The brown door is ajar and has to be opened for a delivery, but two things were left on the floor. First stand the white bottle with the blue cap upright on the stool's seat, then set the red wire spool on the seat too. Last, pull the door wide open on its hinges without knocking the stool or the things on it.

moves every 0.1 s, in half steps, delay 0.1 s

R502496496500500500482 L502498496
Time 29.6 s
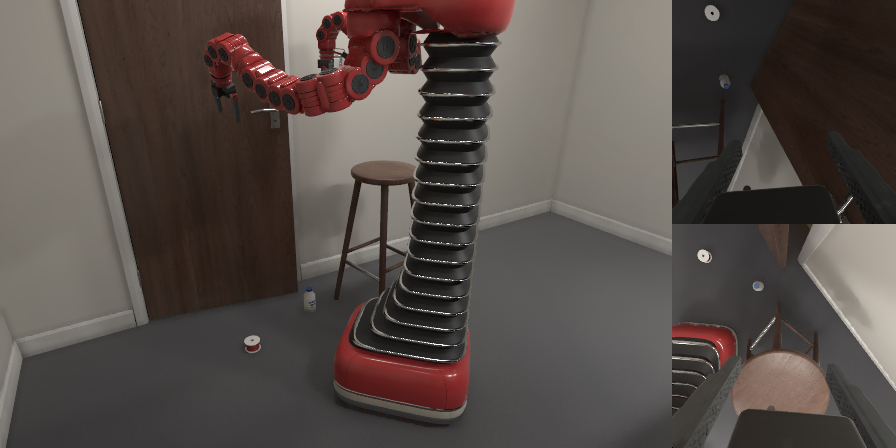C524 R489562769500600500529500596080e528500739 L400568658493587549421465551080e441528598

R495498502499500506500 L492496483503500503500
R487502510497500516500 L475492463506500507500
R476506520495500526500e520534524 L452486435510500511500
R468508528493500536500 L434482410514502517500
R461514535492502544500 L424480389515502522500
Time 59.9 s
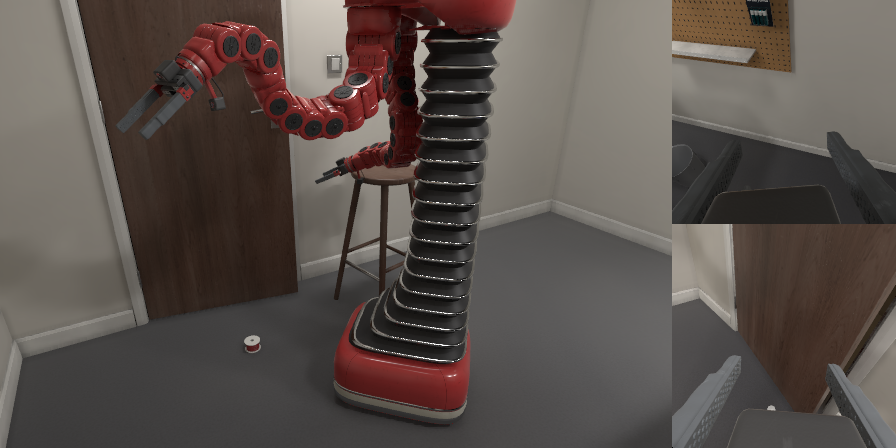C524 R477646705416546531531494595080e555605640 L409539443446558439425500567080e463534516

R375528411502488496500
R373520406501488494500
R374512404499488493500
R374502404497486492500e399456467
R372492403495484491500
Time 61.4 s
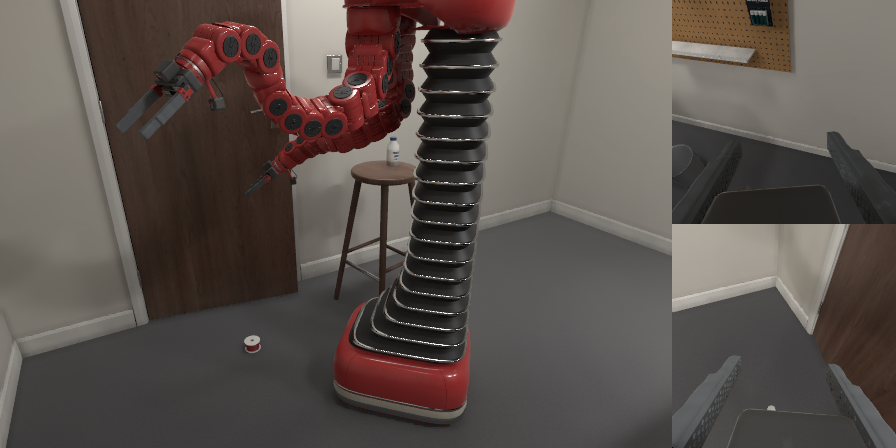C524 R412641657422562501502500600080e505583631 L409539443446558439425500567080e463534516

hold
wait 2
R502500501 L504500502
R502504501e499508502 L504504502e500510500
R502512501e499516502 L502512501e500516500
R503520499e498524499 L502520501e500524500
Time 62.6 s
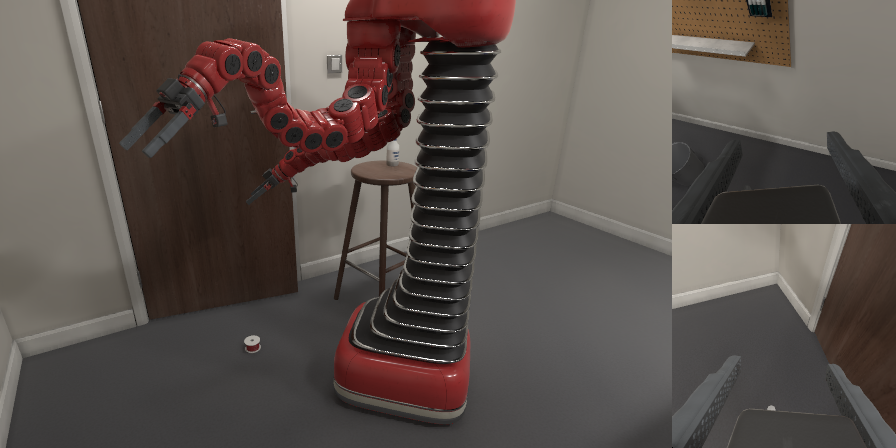C524 R412650657422562501501500600080e506592631 L409548443446558439425500567080e463542516

R502550501e500552504 L502548501e499550502
R502544501e499546502 L502544501e499546502
R502542501e499544502 L504542502e500544500
R502540501e497542501 L504540502e499544502
R502538501e497542501 L504538502e500542500
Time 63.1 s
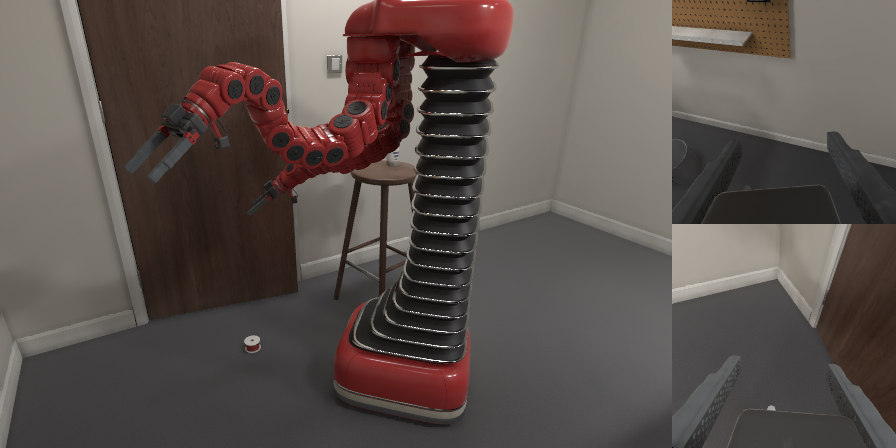C524 R412662657422562501501500600080e506603631 L409559443446558439425500567080e463553516

R503538503e497542501 L502536501e500540500
R502538501e498542499 L504538502e500542500
R502544501e499546502 L504542502e500546500
R502540501e499544502 L501540503e500544500
R502542501e499544502 L501538503e500544500
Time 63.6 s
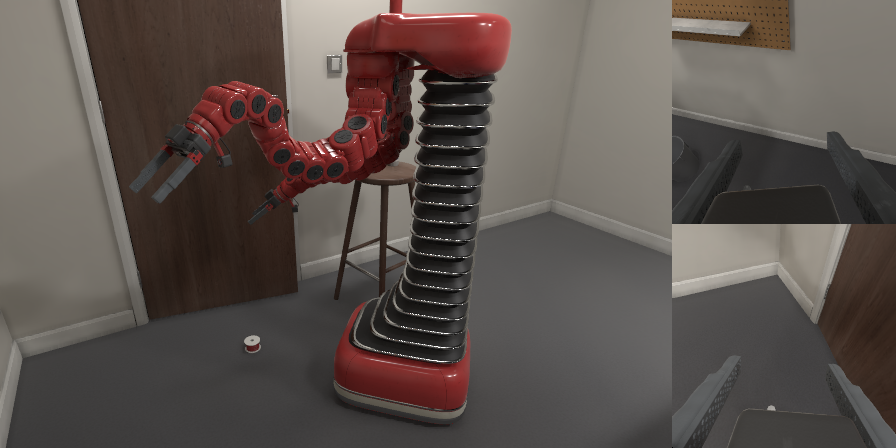C524 R412671657422562501501500600080e506612631 L409569443446558439425500567080e463562516

R502540501e498544499 L502538501e500544500
R502546501e499548502 L504544502e500550500
R502544501e499546502 L504544502e500546500
R502540501e499542502 L502540501e500542500
R502536501e498540499 L502534501e500538500
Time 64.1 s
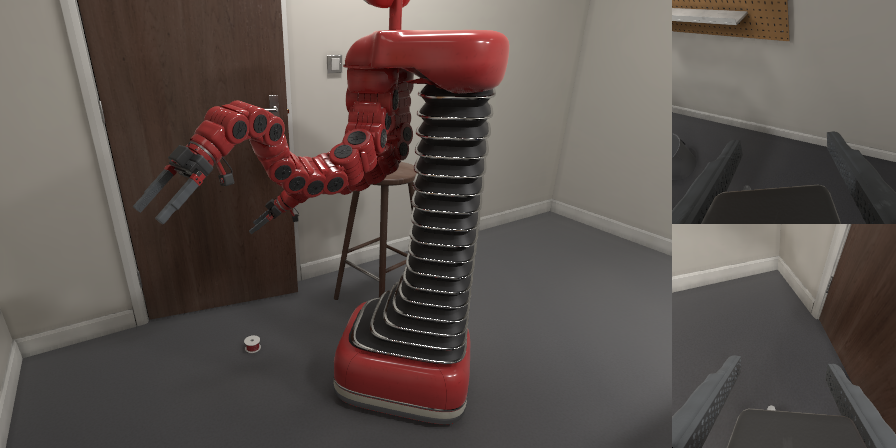C524 R412680657422562501501500600080e506622632 L409578443446558439425500567080e463573516

R502538501e498542499 L502536501e500542500
R502542501e498546499 L504540502e500546500
R502544501e499548502 L504544502e500548500
R502542501e499546502 L501542503e500546500
R502542501e499544502 L501540503e500546500
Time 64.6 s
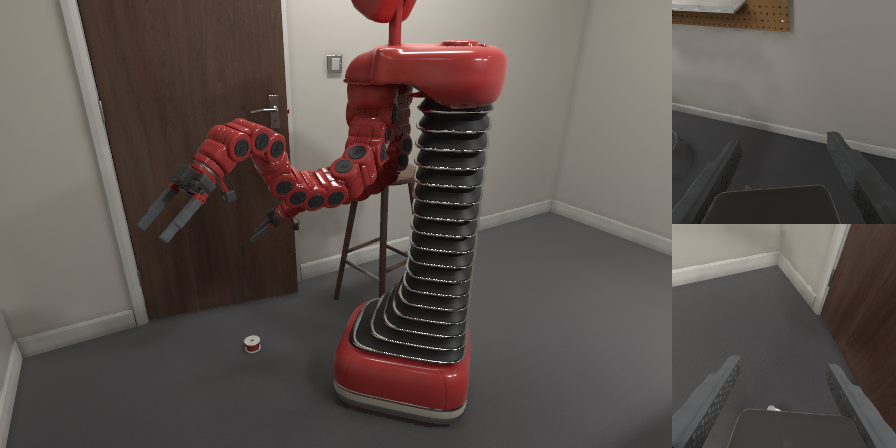C524 R412691657422562501501500600080e506632631 L409589443446558439425500567080e463582516

R502544501e499546502 L502542501e500546500
R502542501e499544502 L504540502e500544500
R502538501e498542499 L504538502e500542500
R502542501e498546499 L504540502e500546500
R502548501e499550502 L502546501e500550500
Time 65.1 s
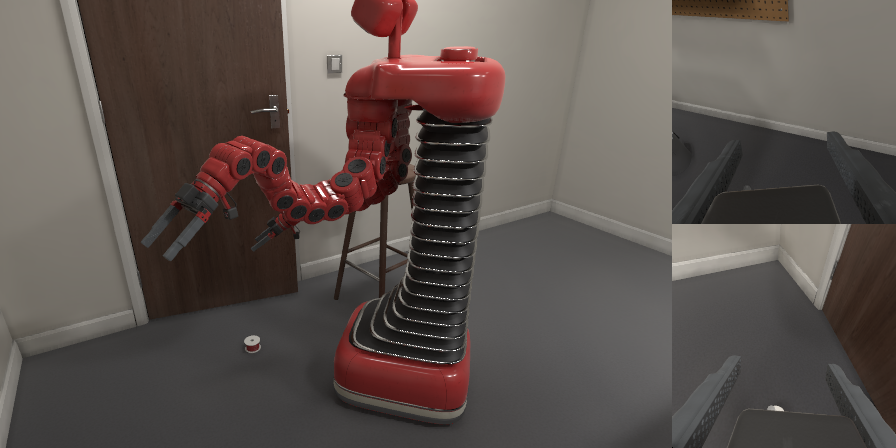C524 R412701657422562501501500600080e506642631 L409599443446558439425500567080e463592516

R500544500e499548502 L502544501e500548500
R502542501e499544502 L502542501e500546500
R502536501e498540499 L502536501e500542500
R502542501e498544499 L502540501e500544500
R500544500e498548499 L502544501e500548500
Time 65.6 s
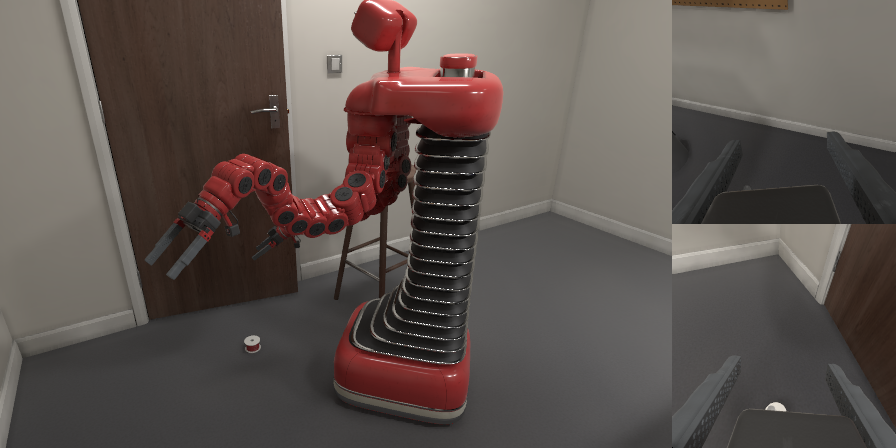C524 R412711657422562501501500600080e506652631 L409609443446558439425500567080e463602516

R502550501e499554502 L502550501e500552500
R502548501e499552502 L502548501e500552500
R502546501e499550502 L504544502e500550500
R502544501e498546499 L503540503e500546500
R500548500e499550502 L501546503e499550502
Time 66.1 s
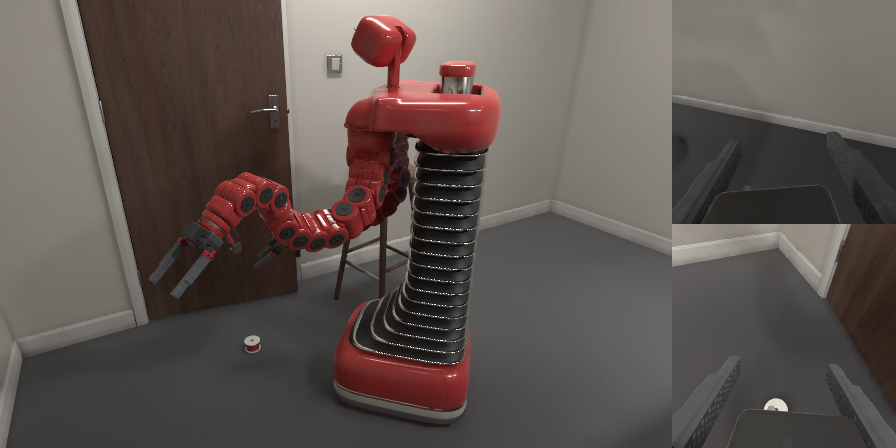C524 R412722657422562501501500600080e506663631 L409620443446558439425500567080e463613516

R500546500e499548502 L502544501e500548500
R500542500e499546502 L502542501e500546500
R502540501e500544500 L502538501e500544500
R502542501e500546500 L502542501e500546500
R502542501e498544499 L502542501e500546500
